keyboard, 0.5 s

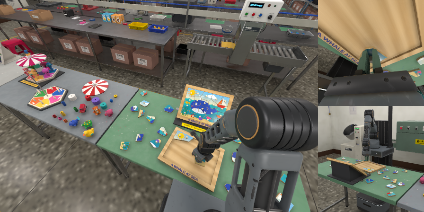R 217 701 272, 0 100 0, 84 0 55, 11. Base. Camera 776, 0 74 68, 100 0 0

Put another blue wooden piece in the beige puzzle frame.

> x11 B -62 5 -9.3
